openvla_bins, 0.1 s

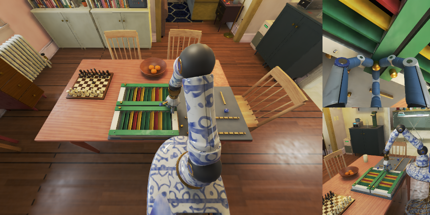R 77 7 849, 0 54 84, 1 -84 54, 16, tips 0 -16 132, 14 8 132, -14 7 132. Base. Head 0 57. Camera 782, 0 -54 -84

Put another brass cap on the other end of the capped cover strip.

128 126 124 128 128 128 45 128 124 128 131 130 128 125 130 128 128 128 128 128 128
